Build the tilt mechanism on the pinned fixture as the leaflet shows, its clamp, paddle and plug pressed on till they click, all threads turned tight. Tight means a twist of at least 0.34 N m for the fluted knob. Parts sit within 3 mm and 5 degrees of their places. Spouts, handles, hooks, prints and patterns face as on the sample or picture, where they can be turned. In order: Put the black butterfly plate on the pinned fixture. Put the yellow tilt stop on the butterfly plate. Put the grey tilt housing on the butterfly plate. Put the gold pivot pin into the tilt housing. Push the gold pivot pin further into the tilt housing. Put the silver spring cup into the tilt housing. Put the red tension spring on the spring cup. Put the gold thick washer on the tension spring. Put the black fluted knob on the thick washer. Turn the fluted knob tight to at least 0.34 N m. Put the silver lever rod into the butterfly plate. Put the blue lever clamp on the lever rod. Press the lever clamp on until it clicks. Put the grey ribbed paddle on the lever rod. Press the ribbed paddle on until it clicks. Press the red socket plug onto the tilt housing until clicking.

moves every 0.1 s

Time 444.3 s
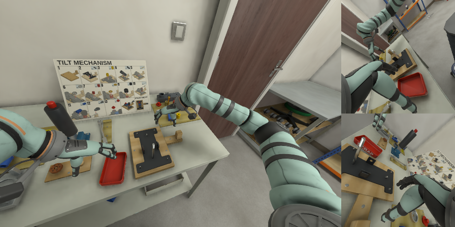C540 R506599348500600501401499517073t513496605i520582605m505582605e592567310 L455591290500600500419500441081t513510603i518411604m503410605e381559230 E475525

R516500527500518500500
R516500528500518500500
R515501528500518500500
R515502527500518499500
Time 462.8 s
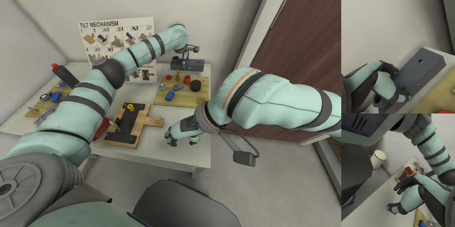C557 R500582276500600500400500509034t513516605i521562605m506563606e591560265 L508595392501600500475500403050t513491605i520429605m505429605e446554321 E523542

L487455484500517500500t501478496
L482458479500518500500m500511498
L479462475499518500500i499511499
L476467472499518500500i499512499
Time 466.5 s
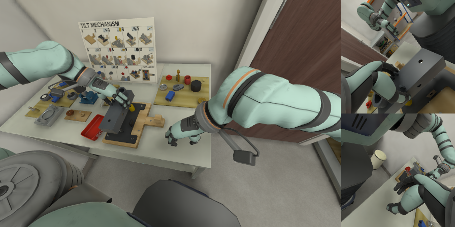C557 R500582277500600500400500509034t513516605i521562605m506563606e592560266 L440584316499600499402499518050t513491605i520429605m506429605e376523267 E523542

L500503501
L501505500
L501507499
L500511498
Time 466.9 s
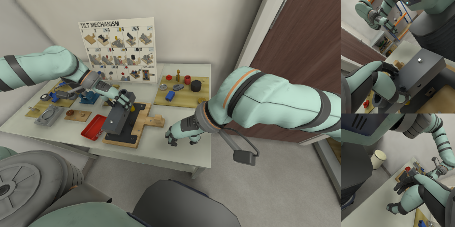C557 R500582277500600500400500509034t513516605i521562605m506563606e592560266 L440589317499600498402500518050t513491605i520429605m506429605e376523268 E523542

L500514498
L501512498500500500500
L501510498
L500512498
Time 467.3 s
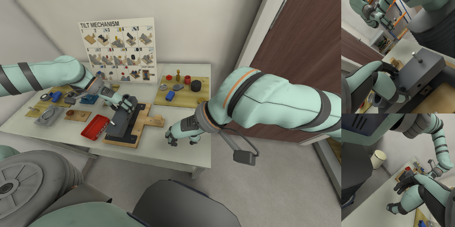C557 R500582277500600500400500509034t513516605i521562605m506563606e592560266 L440595316500600498402500518050t513491605i520429605m506429605e377524270 E523542

L500515499
L500513499
L501509498
L501503498
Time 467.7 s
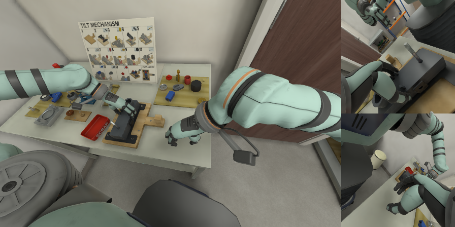C557 R500582277500600500400500509034t513516605i521562605m506563606e592560265 L440602316500600498402500518050t513491605i520429605m506429605e377525273 E523542

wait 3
L500499499t501488499i500506500m499506499
Lt499500500i500501500m500501500
L501498499t500501500i500499500m500499500
Lt500501500i500498500m500498500
Lt500501500i500497500m500497500
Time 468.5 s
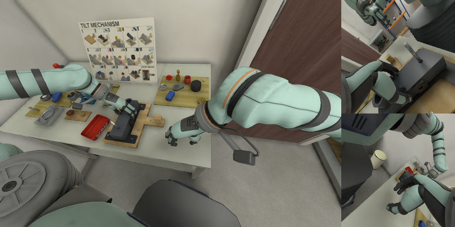C557 R500582277500600500400500509034t513516605i521562605m506563606e592560266 L440602317499600498402500518054t513494605i520427605m505427605e377525273 E523542

Lt500502500i500497500m500497500
Lt500508500i500493500m500494500
Lt500506500i500496500m500496500
hold
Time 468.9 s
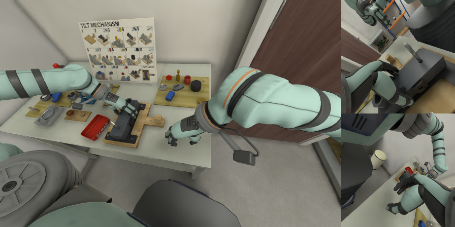C557 R500582277500600500400500509034t513516605i521562605m506563606e592560266 L440602317499600498402500518066t513500605i520422606m505422605e377525273 E523542

Lt500500499
L500498499t500499500
hold
L500495499
L500489498
L503482499500499500500
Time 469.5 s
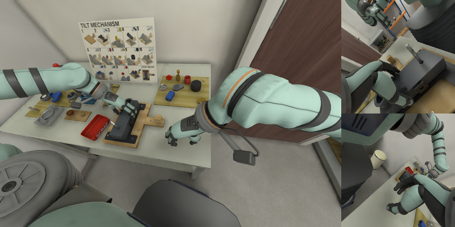C557 R500582277500600500400500509034t513516605i521562605m506563606e592560266 L440600317499600498402500518065t513499605i520422606m505422605e377524272 E523542

L507477500500496500500
L515475501500492500500
L527474503501489500500
L535478504501487500500
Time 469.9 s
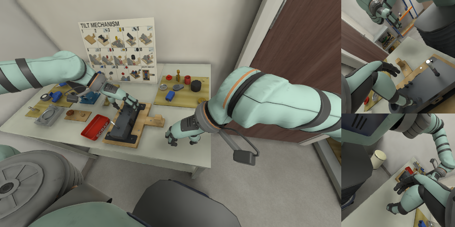C557 R500582277500600500400500509034t513516605i521562605m506563606e592560266 L447589318499600499400499507065t513499605i520422606m505422605e377523272 E523542

L538484504501487499500
L532491504501489499500
L521499502500492499500
L511502500500495499500
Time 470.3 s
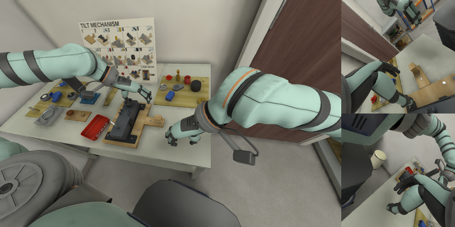C557 R500582277500600500400500509034t513516605i521562605m506563606e591560266 L460586320500600499400500491065t513499605i520422606m505422605e379525278 E523542

L504501499
hold
hold
L501498499
hold
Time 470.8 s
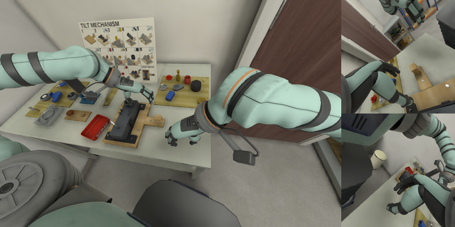C557 R500582277500600500400500509034t513516605i521562605m506563606e592560266 L461587320500600499401500489065t513499605i520422606m505422605e380525279 E523542

B500502503
B499507512
B498513524
B497520537
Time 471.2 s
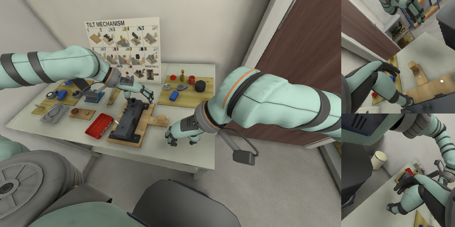C557 R499582277499600500400499509034t513516605i521562605m506563606e590560266 L461586320500600499401500489065t513499605i520422606m505422605e378525279 E523542

B496526548
L497499499500500500500 B495532557
L498499499 B494536565
B494538570
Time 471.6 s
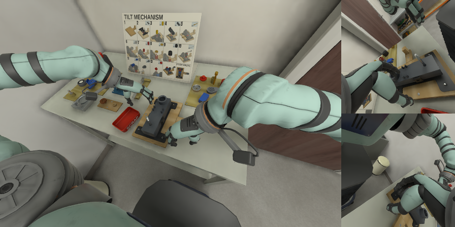C557 R500582277500600500400500509034t513516605i521562605m506563606e591560265 L461586320500600499401500489065t513499605i520422606m505422605e379525279 E523542

B493540573
B493540574
B493539571
B493537567
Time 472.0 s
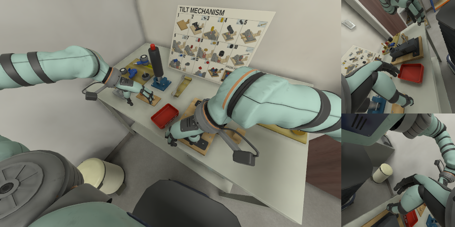C557 R500582277500600500400500509034t513516605i521562605m506563606e592560265 L461587320500600499401500489065t513499605i520422606m505422605e380525278 E523542

B494533561
B496528553
B497523542
B497517531
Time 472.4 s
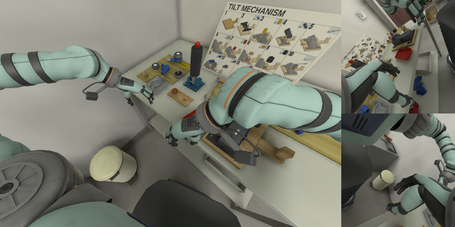C557 R500582277500600500400500509034t513516605i521562605m506563606e593560265 L462587320500600499401500489065t513499605i520422606m505422605e381525279 E523542

B498510518
hold
hold
hold
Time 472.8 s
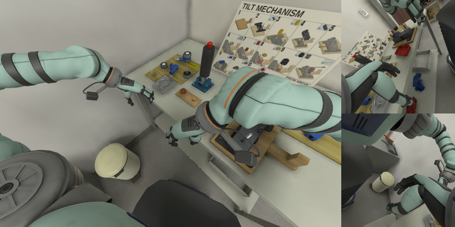C557 R500582277500600500400500509034t513516605i521562605m506563606e592560265 L462586320500600499401500489065t513499605i520422606m505422605e380525280 E523542

hold
hold
hold
hold
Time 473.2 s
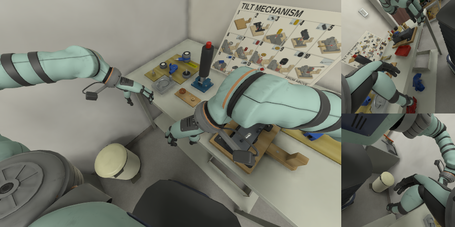C557 R500582277500600500400500509034t513516605i521562605m506563606e592560266 L461587320500600499401500489065t513499605i520422606m505422605e380525279 E523542

hold
E496500
E476500
E446500
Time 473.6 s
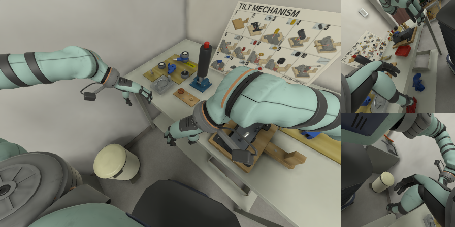C557 R499582277500600500400500506034t513516605i521562605m506563606e590560268 L459586319500600499401500486065t513499605i520422606m505422605e378525276 E521542

E418500
E405500
E413500
E440500
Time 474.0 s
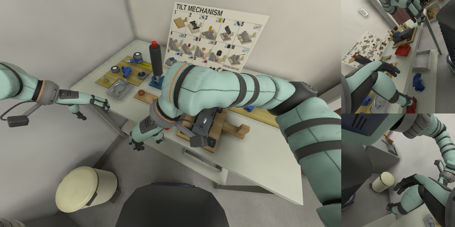C559 R482582273500600500404500471034t513516605i521562605m506563606e571560297 L430586299500600499412500452065t513499605i520422606m505422605e370524231 E500542

hold
hold
hold
hold
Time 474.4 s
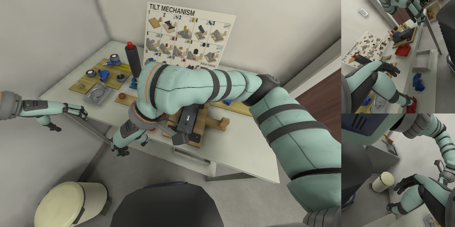C558 R477582271500600500408500461034t513516605i521562605m506563606e563560304 L423586291501600499418500443065t513499605i520422606m505422605e370524217 E494542

hold
hold
R507494504498504499500i499501500 L505493503500501500500
R514490510496508499500t500497500i499504500m500504500 L511487509500502500500
R523491518495511499500i500504500 L521484518500503500500
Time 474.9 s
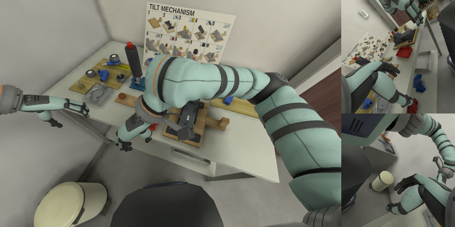C558 R481579275501600496405499469037t513514605i520564605m506565606e567558305 L426583294501600499416500445065t513499605i520422606m505422605e370525220 E494542

R530493524493514498500 L529483525500504500500
R532495526492516498500 L534484530501504500500
R533496526492516498500 L537486533501504500500
R533497526492516499500 L537488533501505500500
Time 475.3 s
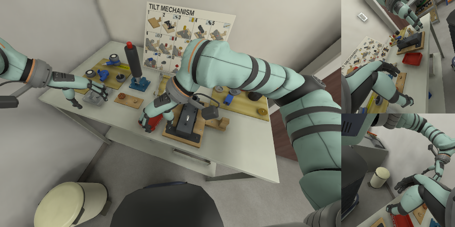C559 R495578286501599483400500493041t513513605i520566605m506566606e585556300 L440577308500600499413500451065t513499605i520422606m505422605e372528240 E494542

R533498526492516500500 L537488533501505500500
R533498526493516500500e535502481 L537489533501504500500e525501549
R533498526493517500500e532502480 L537490533501504500500
R534499526492517501500 L537491533501505500500
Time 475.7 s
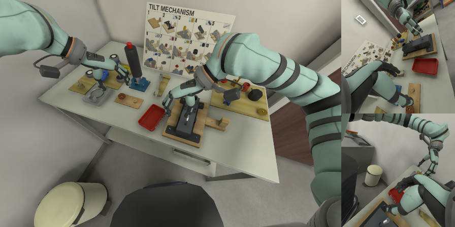C558 R509577298494596472402499519041t513513605i520566605m506566606e601557292 L457573324500600499409500458065t513499605i520422606m505422605e382529261 E494542

R534499526492516502500 L537493533501505500500
R533500526492516502500 L537493534502504500500
R533500526493516502500 L537494534502504500500
R533500525493516503500 L537495534501505500500
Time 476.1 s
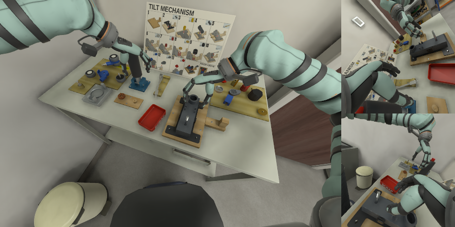C559 R524578310482591463410499543041t513513605i520566605m506566606e613555281 L473571339500600499407499464065t513499605i520422606m505422605e399531278 E494542

R533500525493516503500 L536496533501505500500
R533501525493516504500 L534499532501504500500
R533501525494516504500 L531502530502504500500
R533501525494516504500 L523505522502503500500
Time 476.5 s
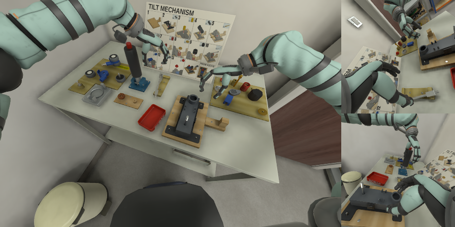C559 R538579321467585460423500564041t513513605i520566605m506566606e620554273 L488571353499600499404499471065t513499605i520422606m505422605e420534289 E494542

R532501525494517505500 L513507513501502500500
R531501524495516505500 L504504505
R532502524495516506500
R532502524496517506500
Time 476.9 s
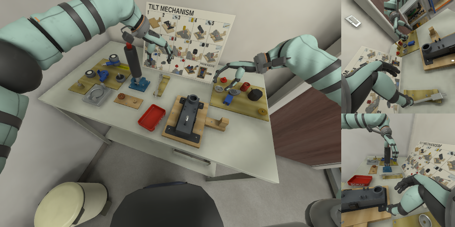C559 R553580333449578464442500581041t513513605i520566605m506566606e624554267 L490573355499600499404499472065t513499605i520422606m505422605e427536291 E494542

R533502524496517506500 L499499499
R533503524496516507500
R532504524497516507500
R531504523498516507500
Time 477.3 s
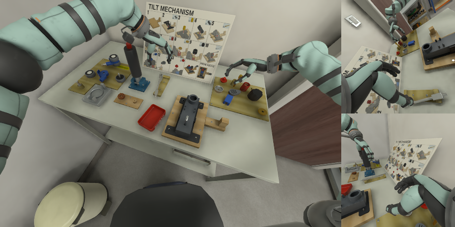C559 R567581345433569474464500593041t513513605i520566605m506566606e625555264 L490573356499600500404499472065t513499605i520422606m505422605e427536291 E494542

R531503523498516507500
R531504523498517507500e497514502
R531505523499517508500e496518503
R531507522499516508500e494522505
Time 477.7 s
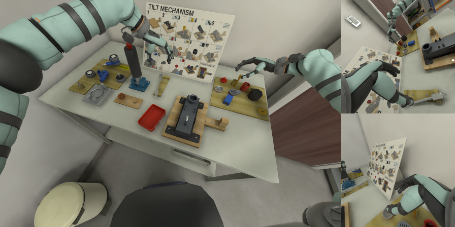C559 R582584356420560491489500599041t513513605i520566605m506566606e625561264 L490573356499600500404499472065t513499605i520422606m505422605e427536291 E494542

R529508521499516507500e493521506 Le502499500
R522509517500513506500e493516505 L499498498
R513508510501509504500
R505504504501505502500
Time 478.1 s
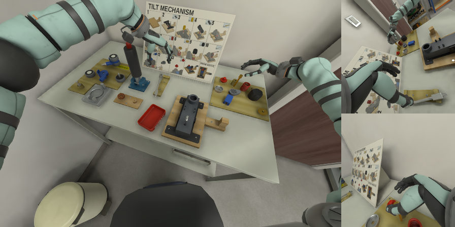C559 R591588363415553505506500600041t513513605i520566605m506566606e623567264 L490573355499600500404499472065t513499605i520422606m505422605e426535291 E494542

R500500500
R499499499500501500500
hold
hold
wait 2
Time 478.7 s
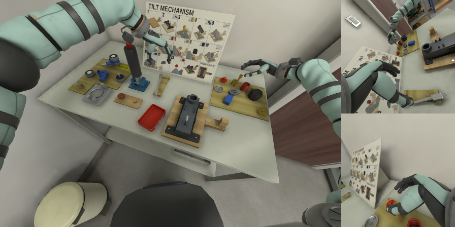C559 R591588364415553506507500600041t513513605i520566605m506566606e623568264 L490573355499600500404499472065t513499605i520422606m505422605e426535291 E494542

R498497498 L498499498
R497497498 L497499497
hold
hold
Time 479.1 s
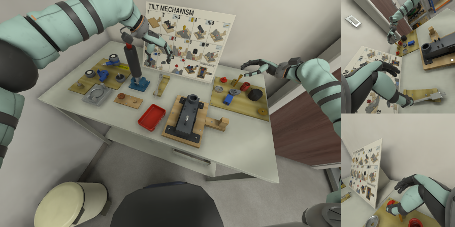C559 R590588364415553506507500600041t513513605i520566605m506566606e623567264 L490573355499600500404499472065t513499605i520422606m505422605e426535291 E494542

L499498499
hold
R499499499t500505500i500496500m500495500
R498504498500500499500t500506500i500495500m500494500
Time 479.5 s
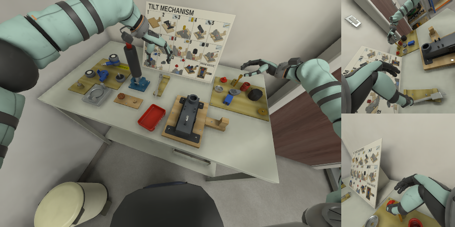C559 R590588364415553506507500600036t513515605i520564606m506564606e623568264 L490573355499600500404499472065t513499605i520422606m505422605e426535291 E494542

R498509497t500506500i500495500m500494500
R499511497t500505500i500494500m500494500
R499509498t500505500i500494500m500493500
R499506498t500505500i500494500m500494500
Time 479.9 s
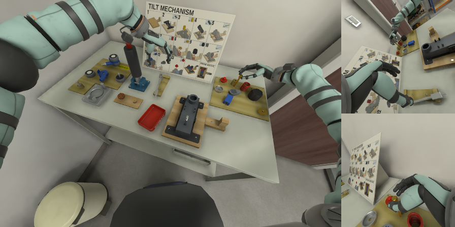C559 R590594363416553506507500600022t513521605i520557606m506556606e622570264 L490573355499600500404499472065t513499605i520422606m505422605e426535291 E494542

R499503498t500505500i500494500m500493500
Rt500505500i500494500m500493500
R499499499t500506500i500494500m500494500
Rt500506500i500495500m500498499
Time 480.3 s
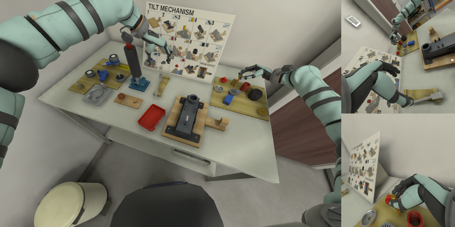C559 R590595363416553506507500600012t513526605i520550606m506550607e622571264 L490573355499600500404499472065t513499605i520422606m505422605e426535291 E494542

Rt500506498i499498499m499496498
Rt501511496i499496498m499493496
Rt501516494i498493497m499491496
Rm500491496
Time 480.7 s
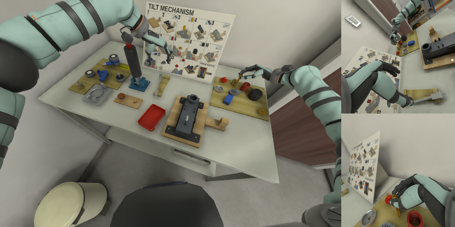C559 R590595363416553506507500600009t513528604i520550605m505549606e622571264 L490573355499600500404499472065t513499605i520422606m505422605e426535291 E494542

R499497498t500512496i499494498m500492497
R499493498500499499500t500511496
R498486498500499498500
R490478495499500494500
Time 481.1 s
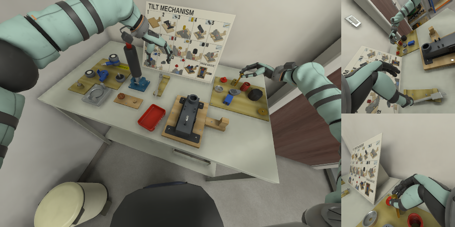C559 R589591363417556505506500600009t513527604i520549605m506549606e623569263 L490573355499600500404499472065t513499605i520422606m505422605e426535291 E494542

R480473490498501489500
R470473485497501485500t500514495
R462476482496500483500t500516495i499494498m499491496
R458481480496500483500i499493498
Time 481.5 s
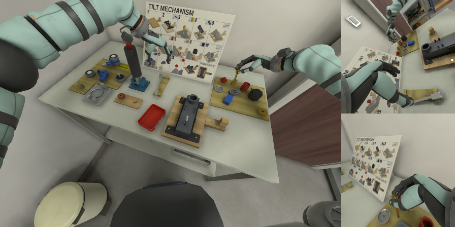C559 R576582357432574503508504600009t513528604i520549605m505549606e627553261 L490573355499600500404499472065t513499605i520422606m505422605e426535291 E494542

R456485479496500483500
R456487479495500483500
R457488480495500483500t501516494
R456490480495500483500
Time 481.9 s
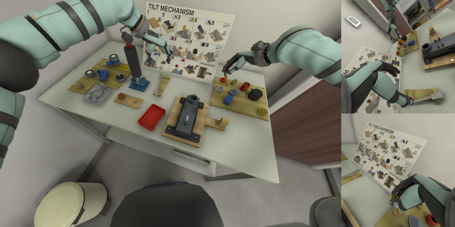C559 R557578348454589497509508599008t513528604i521549605m505549606e624544266 L490573355499600500404499472065t513499605i520422606m505422605e426535291 E494542

R455492480495501484500
R454494480495501484500
R455496480495500483500
R455498480495500483500
